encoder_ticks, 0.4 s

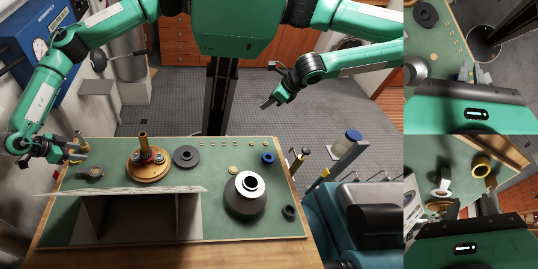R joints 57 57 -73 53 -73 102 -142, 525 -531 986, -46 45 -76, -70 -71 -1, 55. L joints 97 57 -110 138 -81 59 -43, 339 144 1143, -20 -37 -90, -89 46 1, 14. Torso joints 834. Base. Camera 980 -78 1685, -65 0 -76, -7 100 6
2700,2694,1217,2652,1221,3214,428,55,3146,2700,798,3619,1128,2714,1559,14,834,0,0,2048

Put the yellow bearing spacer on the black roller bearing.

2730,2634,1188,2479,1149,3260,251,55,3146,2701,798,3620,1128,2714,1559,14,834,0,0,2048
